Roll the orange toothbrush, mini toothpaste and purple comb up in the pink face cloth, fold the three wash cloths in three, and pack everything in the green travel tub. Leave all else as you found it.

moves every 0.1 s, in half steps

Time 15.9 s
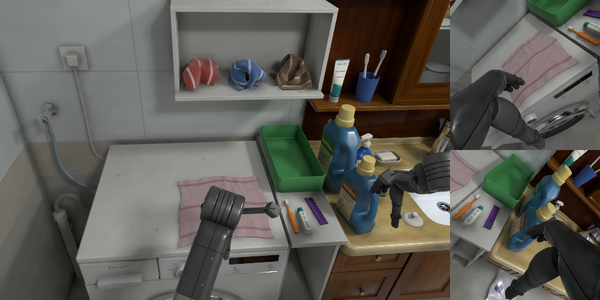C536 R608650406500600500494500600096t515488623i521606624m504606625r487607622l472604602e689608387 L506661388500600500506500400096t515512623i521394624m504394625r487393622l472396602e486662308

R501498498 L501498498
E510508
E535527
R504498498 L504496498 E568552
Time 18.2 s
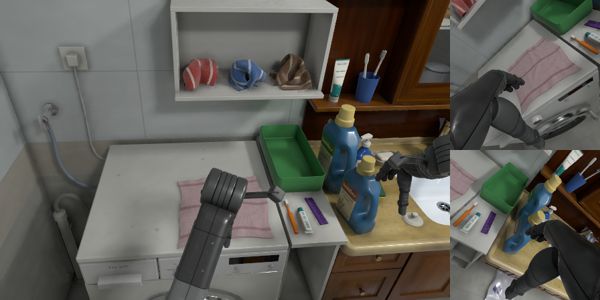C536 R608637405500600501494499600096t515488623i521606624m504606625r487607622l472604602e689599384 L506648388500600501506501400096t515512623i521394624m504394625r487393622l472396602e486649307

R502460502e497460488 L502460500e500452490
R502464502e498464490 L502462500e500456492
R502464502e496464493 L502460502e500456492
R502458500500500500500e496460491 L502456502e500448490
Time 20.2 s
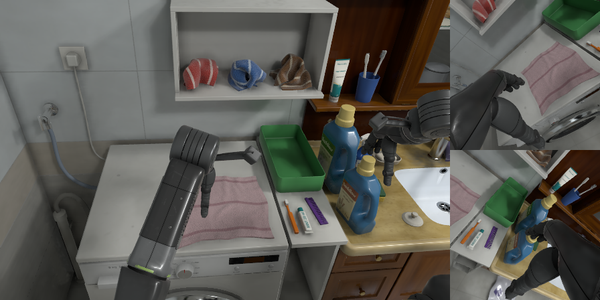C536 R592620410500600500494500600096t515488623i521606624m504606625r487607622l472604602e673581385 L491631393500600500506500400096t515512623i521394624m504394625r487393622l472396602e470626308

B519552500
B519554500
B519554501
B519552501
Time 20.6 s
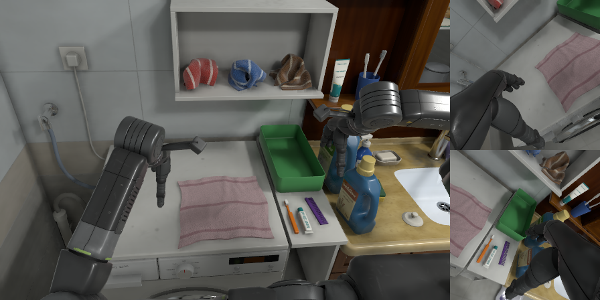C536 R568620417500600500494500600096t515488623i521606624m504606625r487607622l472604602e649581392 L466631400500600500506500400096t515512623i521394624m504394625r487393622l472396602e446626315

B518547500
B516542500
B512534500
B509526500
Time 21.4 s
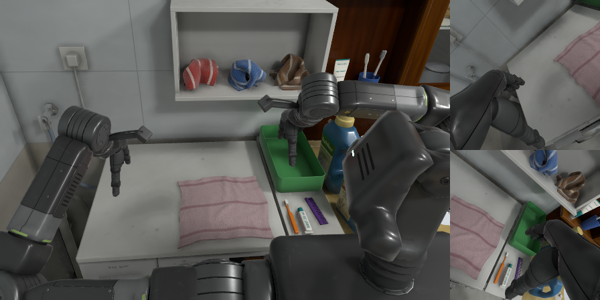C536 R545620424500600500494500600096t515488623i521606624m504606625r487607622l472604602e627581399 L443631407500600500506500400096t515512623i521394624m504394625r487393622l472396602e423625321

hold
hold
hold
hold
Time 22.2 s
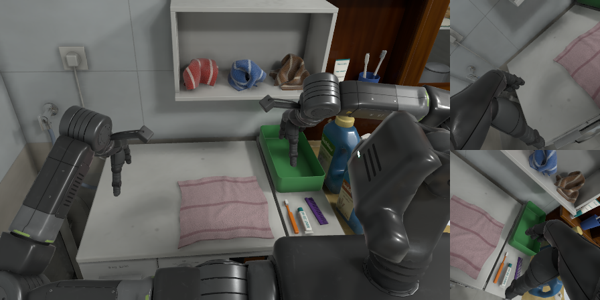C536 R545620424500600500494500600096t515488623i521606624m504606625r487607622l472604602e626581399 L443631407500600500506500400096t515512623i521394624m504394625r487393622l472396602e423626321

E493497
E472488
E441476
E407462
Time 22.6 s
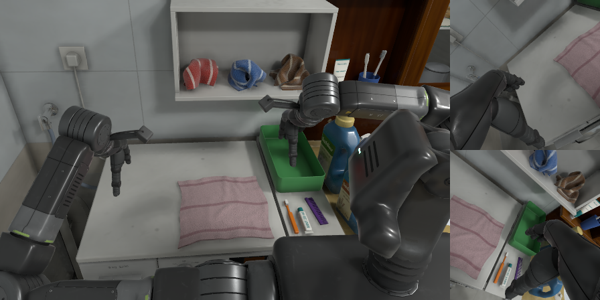C536 R544620424500600500494500600096t515488623i521606624m504606625r487607622l472604602e626581399 L443631407500600500506500400096t515512623i521394624m504394625r487393622l472396602e423626321

E379451
E362444
E358442
E365445
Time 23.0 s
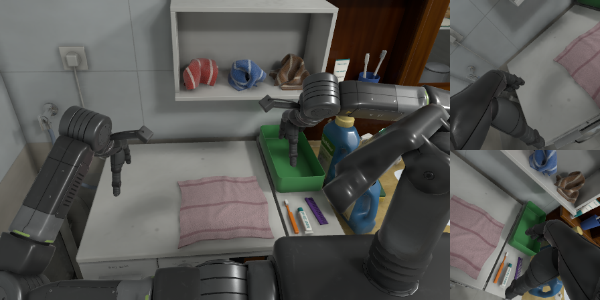C536 R545620424500600500494500600096t515488623i521606624m504606625r487607622l472604602e626581399 L443631407500600500506500400096t515512623i521394624m504394625r487393622l472396602e423626321

E387453
E418466
E453481
hold
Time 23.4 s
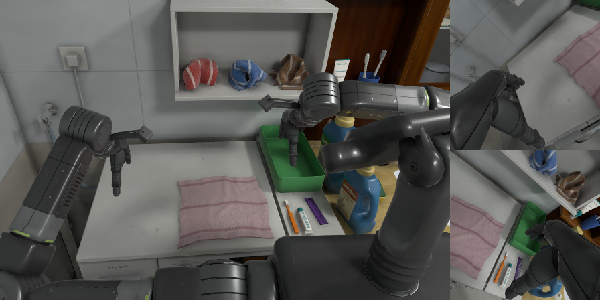C536 R545620424500600500494500600096t515488623i521606624m504606625r487607622l472604602e626581399 L443631407500600500506500400096t515512623i521394624m504394625r487393622l472396602e423626321

hold
hold
hold
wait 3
R503500497499500502500
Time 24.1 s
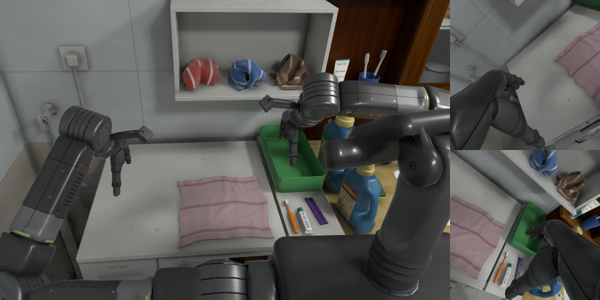C536 R545620424500600500494500600096t515488623i521606624m504606625r487607622l472604602e626581399 L443631407500600500506500400096t515512623i521394624m504394625r487393622l472396602e423626321

R500502494495502505500
R497504489491504510500e502498499
R496508483486504515500e514494495
R494510476480506520500e517498496
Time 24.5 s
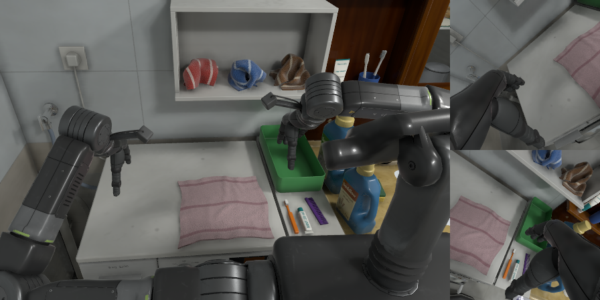C536 R543622421492599492496508600096t515488623i521606624m504606625r487607622l472604602e627581399 L443631407500600500506500400096t515512623i521394624m504394625r487393622l472396602e423626321

R491510471475510525500e519500497
R489508464472514530500e522500495
R488506460466518535500e527498492
R485502453459522537500e531498492
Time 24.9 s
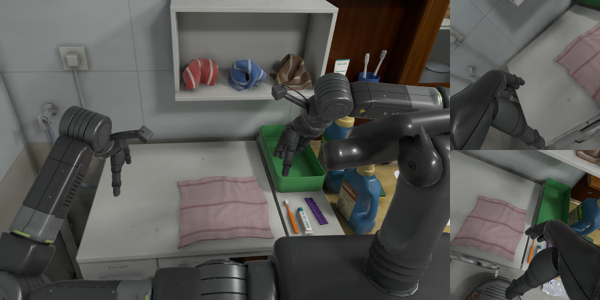C536 R539623413468591472503530595096t515488623i521606624m504606625r487607622l472604602e632581398 L443631407500600500506500400096t515512623i521394624m504394625r487393622l472396602e423626321

R484494450453526539500e534498490
R482484448446530542500e536500489
R482474448439536546500e538502487
R482462450432542546500e543504486
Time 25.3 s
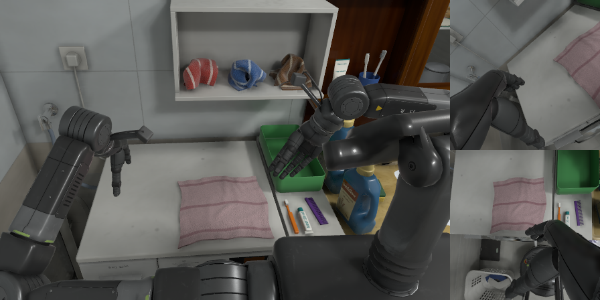C536 R534619401435559452508568573096t515488623i521606624m504606625r487607622l472604602e640581395 L443631407500600500506500400096t515512623i521394624m504394625r487393622l472396602e423626321

R482448456426546547500e543504484
R482436464419548549500e543512486
R487422478413550550500e545518487
R494410492404552552500e547522485
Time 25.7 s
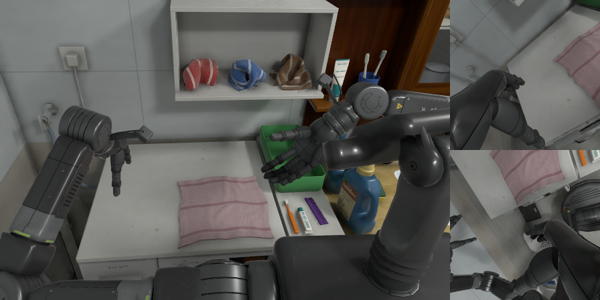C536 R529602395407503463496598519096t515488623i521606624m504606625r487607622l472604602e650583392 L443631407500600500506500400096t515512623i521394624m504394625r487393622l472396602e423626321

R501400511395552553500e547530487
R513398530390550556500e544538489
R528400551388548558500
R545408572386548559500
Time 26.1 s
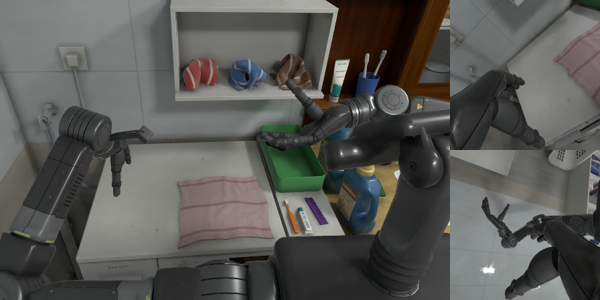C536 R532579405412456518453575453096t515488623i521606624m504606625r487607622l472604602e660590389 L443631407500600500506500400096t515512623i521394624m504394625r487393622l472396602e423626321

R564424589383548561500
R580450599384544559500
R592480600386542557500
R601508598389542554500e536566482
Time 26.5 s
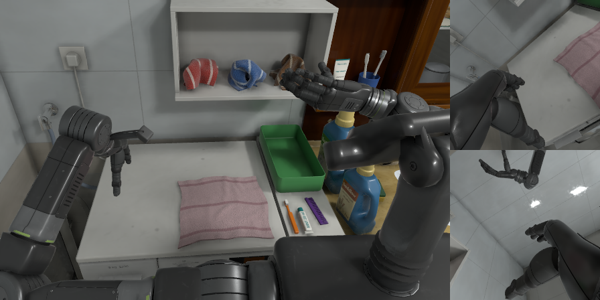C536 R550572428446469578418498442096t515488623i521606624m504606625r487607622l472604602e669602386 L443631407500600500506500400096t515512623i521394624m504394625r487393622l472396602e423626321

R604536587392540549500e534566480
R605562573398538544500e534558474
R603582556401538538500e532554471
R601590534407536534500e529548468
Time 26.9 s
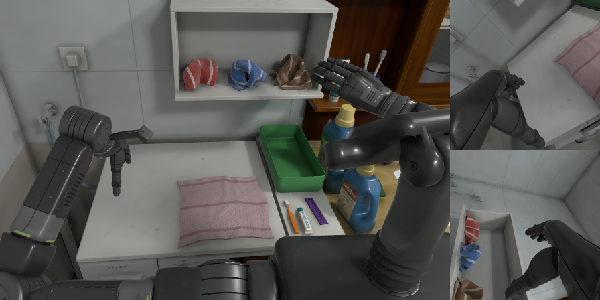C536 R572588443472525593417445490096t515488623i521606624m504606625r487607622l472604602e676614381 L443631407500600500506500400096t515512623i521394624m504394625r487393622l472396602e423626321

R594598514411534526500e527542468
R585600497415534524500e525534467
R575596480423532519500e523526467
R570592469430530515500e521522466
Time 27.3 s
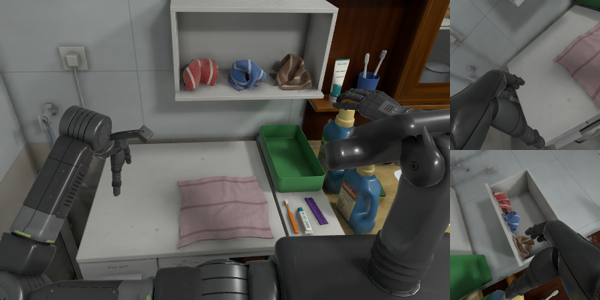C536 R590611441484571568431442544096t515488623i521606624m504606625r487607622l472604602e681622374 L443631407500600500506500400096t515512623i521394624m504394625r487393622l472396602e423626321

R562584460435526510500e518520470
R555576454441524505500e515518475
R547562452450522503500e515508475
R541554453456518501500e515508475
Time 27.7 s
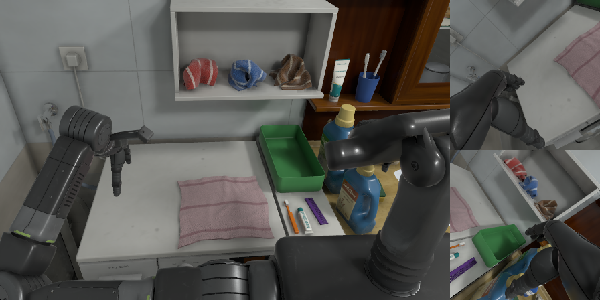C536 R601627430489592537443464574096t515488623i521606624m504606625r487607622l472604602e685625367 L443631407500600500506500400096t515512623i521394624m504394625r487393622l472396602e423626321

R536544456461516500500e511506480
R529534460467514500500e508506486
R523528467473510499500e505506489
R519518476482508497500e504504493
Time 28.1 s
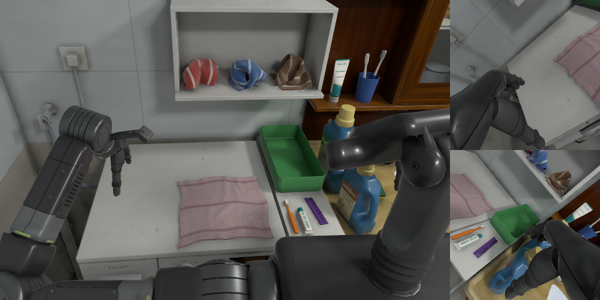C536 R607635421492598516450482585096t515488623i521606624m504606625r487607622l472604602e687626363 L443631406500600500506500400096t515512623i521394624m504394625r487393622l472396602e423626321

R512512485488504497500e503502497
R506504493494502498500e500500500
hold
hold
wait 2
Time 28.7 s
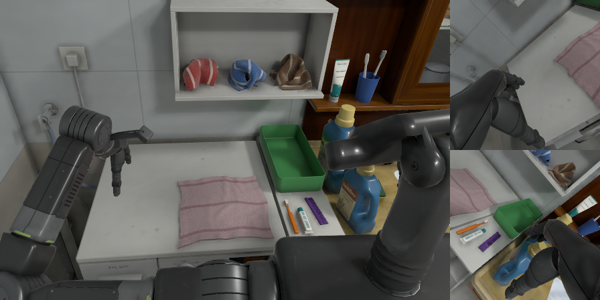C536 R608636419493599513452485586096t515488623i521606624m504606625r487607622l472604602e688626363 L443631407500600500506500400096t515512623i521394624m504394625r487393622l472396602e423626321

hold
hold
R502498501
hold
hold
R502498501
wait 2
Li499500500m500507500r500502500
Li497500500m500533494r500520501l501508504
Li495500500m501556473r501552487l503537506
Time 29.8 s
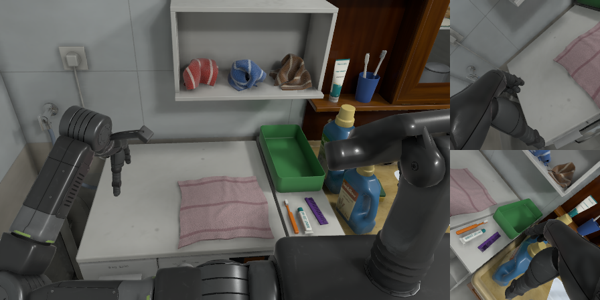C536 R608635419493599513452485586096t515488623i521606624m504606625r487607622l472604602e688626363 L443631407500600500506500400093t515512623i519394624m504414623r487404623l472400605e423626321

Li495500500m502552456r502563458l507561486
Lm502530459r502544447l507556458
Lr502517459l505529452
Lm500502492r501502485l501505470
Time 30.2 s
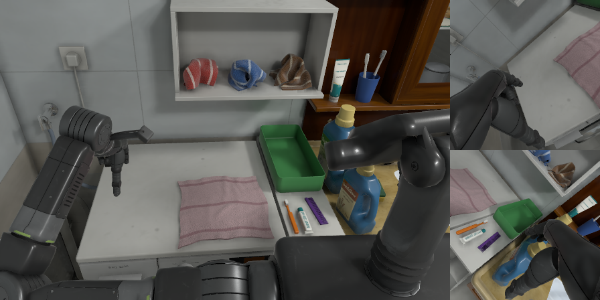C536 R608635419493599513452485586096t515488623i521606624m504606625r487607622l472604602e688626363 L443631407500600500506500400072t515512623i515395624m506456579r490460570l479462565e423626321

Lm500501495r500500498l500499492
Lr500500498l501500498
Ll500500498
Ll500500498
Lr500500498
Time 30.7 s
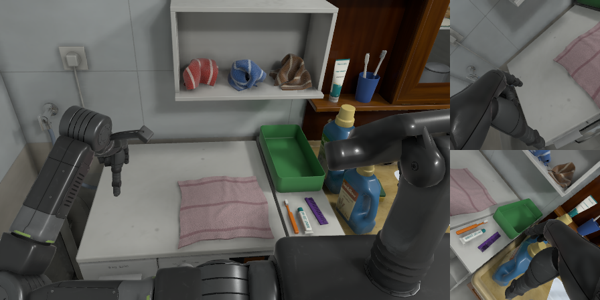C536 R608635419493599513452485586096t515488623i521606624m504606625r487607622l472604602e688626363 L443631407500600500506500400072t515512623i515395624m506457575r490460568l479461560e423626321

L504500501t500495502i500511502
L510502503500502500500t500489502i500517500
L521504506500506500500t500489501i500516497
L535506509500510500500t500489500i500512490
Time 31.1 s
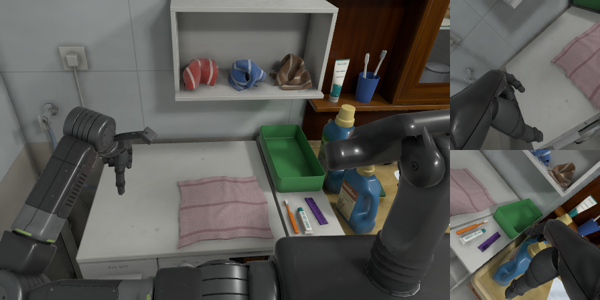C536 R608635419493599513452485586096t515488623i521606624m504606625r487607622l472604602e688626363 L446632407500600500504500400052t515502625i515412623m506457575r490460567l479461560e423625321

L548510513500514500500t500491496i501511483e498476506
L562516516500518500500t500490490i501511486e502502525
L576520520501522498500t500487483i500505492e508534550
L583524523500526500500t500490485i500503498
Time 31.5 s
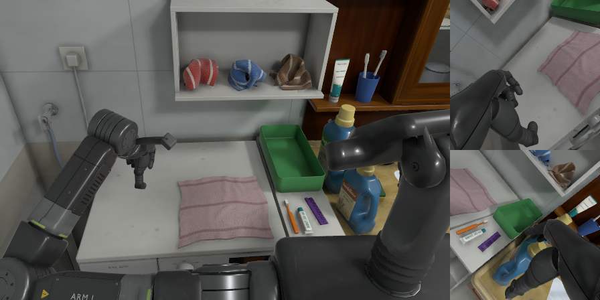C536 R608635419493599513452485586096t515488623i521606624m504606625r487607622l472604602e688626363 L459636411500600500490500401032t516487613i516424608m506457575r490460567l479461560e423625326

L587524524500528500500t500492493i500501500
L589524523500526500500t500497503i501507499m500500498r500499498l500499499
L589524523500526500500t500499499i500502500m500500499r500500499
L589524523500526500500t501498497
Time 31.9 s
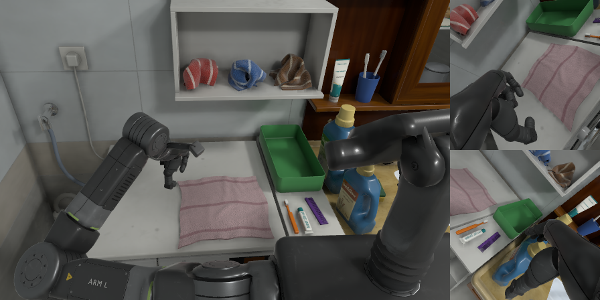C536 R608635420493599513452485586096t515488623i521606624m504606625r487607622l472604602e688626363 L475640415500600500473500404025t516482611i517428607m506457573r490460566l479461559e428636342

L590524521501528498500t501500496m500500501l500500501
L588524521501526498500t501499498
L587524523500526500500t500499500
L587524523500526500500
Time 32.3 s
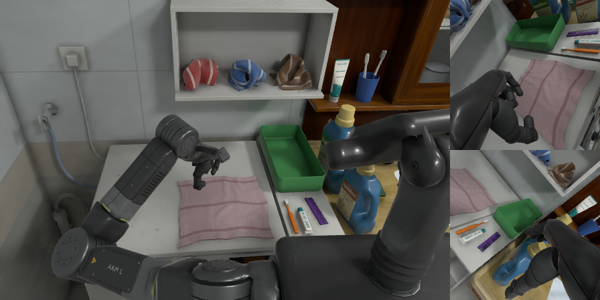C536 R608635420493599513452485586096t515488623i521606624m504606625r487607622l472604602e688626363 L497647421500600499452499412024t517481607i516427608m506457574r490460566l479461560e437642356

L587524523502526501500
L588524521502526499500
L588524521501526498500
L586524520501526498500
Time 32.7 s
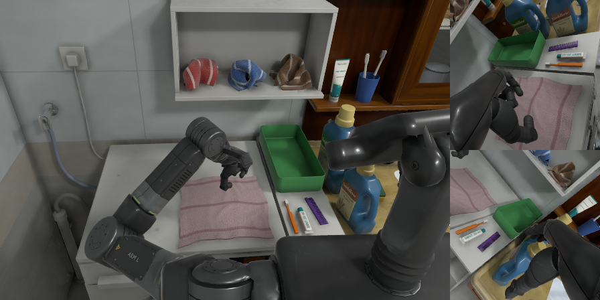C536 R608635420493599513452485586096t515488623i521606624m504606625r487607622l472604602e688626363 L515652426500600500436500423024t516480607i516427608m506457574r490460566l479461560e447647368

L585524522500528500500
L586524520500528500500
L588524521502526499500
L586524520502526499500
